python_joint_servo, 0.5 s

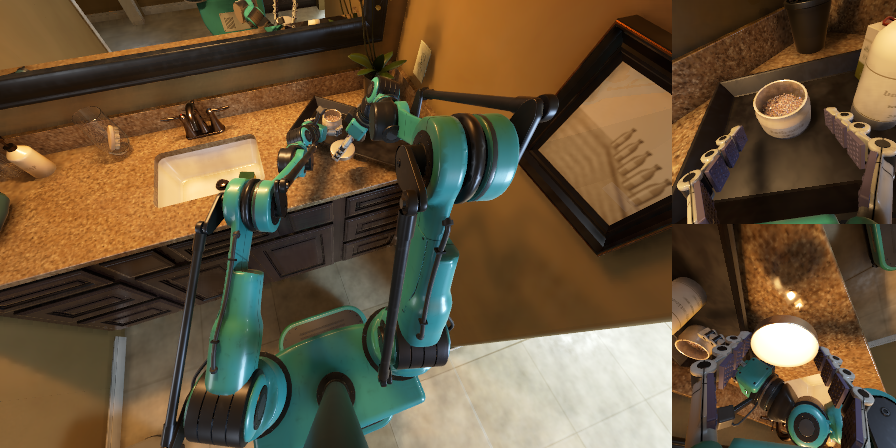R joints 14 27 122 21 77 -60, 633 -240 1025, 30 28 -91, -68 73 0, 85. L joints -24 69 124 28 32 147, 848 -248 942, 67 -57 -47, -65 -76 0, 101. Torso joints 173. Camera 37 -22 1662, 45 -15 -88, -31 -95 0
right.servo_j([0.247, 0.476, 2.133, 0.360, 1.342, -1.040])
right.gripper.move(0.085)
left.servo_j([-0.411, 1.205, 2.162, 0.497, 0.560, 2.565])
left.gripper.move(0.101)
torso.move(0.173)

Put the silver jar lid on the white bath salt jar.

right.servo_j([0.247, 0.475, 2.133, 0.361, 1.342, -1.040])
right.gripper.move(0.070)
left.servo_j([-0.424, 1.356, 2.062, 0.496, 0.545, 2.575])
left.gripper.move(0.096)
